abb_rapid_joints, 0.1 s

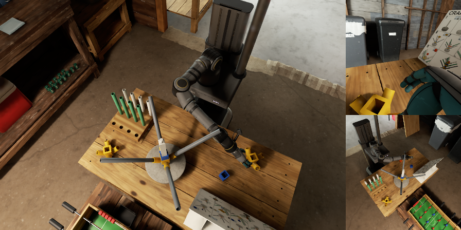R joints 19 88 80 92 113 -30 -153, 428 393 815, -45 45 -77, 71 71 0, 55, tips 12 6 104, 17 73 105, 4 73 105. Torso joints 478. Base. Camera 927 273 1918, -42 -27 -87, -49 87 -3
MoveAbsJ [19.4,87.9,80.2,91.6,113.3,-30.5,-152.9], vmax, fine, tool0;
g_MoveTo 55.1;
Set_thumb [11.7,5.6,104.3];
Set_index [17.5,73.2,105.3];
Set_middle [3.7,73.4,105.1];
Set_torso [477.7];
Set_base [0.0,0.0,0.0];

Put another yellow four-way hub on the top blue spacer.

MoveAbsJ [17.6,88.2,77.2,92.5,110.7,-26.6,-149.9], vmax, fine, tool0;
g_MoveTo 54.8;
Set_thumb [11.5,5.8,104.3];
Set_index [18.1,73.6,105.8];
Set_base [0.0,0.2,0.0];
